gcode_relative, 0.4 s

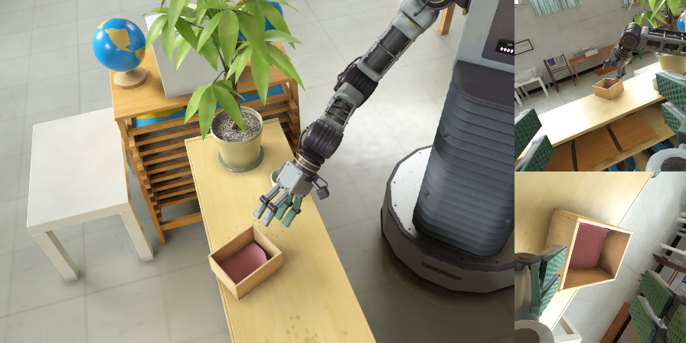R 701 -413 153, 67 -26 -70, 66 -24 71, 80. L 441 94 307, 52 -85 -12, -85 -52 0, 112. Camera 1299 -29 1136, -54 -38 -75, -50 86 -7

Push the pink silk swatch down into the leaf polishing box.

M2
